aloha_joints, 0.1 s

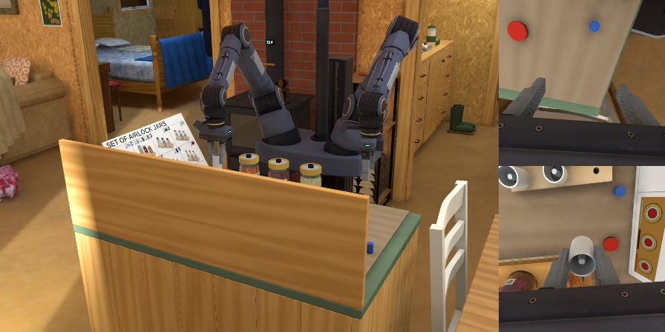R joints -21 37 -15 88 -13 58 15, 513 -154 172, 1 0 -100, 0 -100 0, 31. L joints 36 12 21 115 -30 52 -78, 362 342 161, 0 0 -100, -99 -17 0, 92. Torso joints 590. Base. Camera 1903 857 783, -79 -50 -35, -52 85 -3
[0.635, 0.204, 0.365, 2.016, -0.527, 0.903, -1.359, 0.84, -0.364, 0.653, -0.262, 1.542, -0.227, 1.019, 0.270, 0.28, 0.590, 0.000, 0.000, 0.000]

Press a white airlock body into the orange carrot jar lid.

[0.635, 0.204, 0.365, 2.016, -0.527, 0.902, -1.358, 0.84, -0.456, 0.534, -0.269, 1.670, -0.247, 1.044, 0.349, 0.00, 0.590, 0.000, 0.000, 0.000]
